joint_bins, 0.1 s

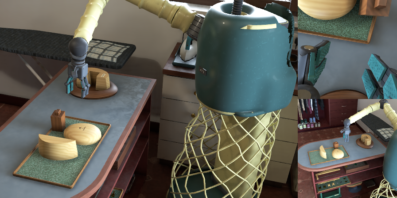R joints 120 46 49 107 101 66 11, 734 -259 959, 6 -2 -100, 65 -75 5, 70. Torso joints 654. Base. Camera 1284 1393 1917, -43 -75 -50, -88 47 5

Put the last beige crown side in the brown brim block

127 116 128 124 123 126 159 158 128 128 128 128
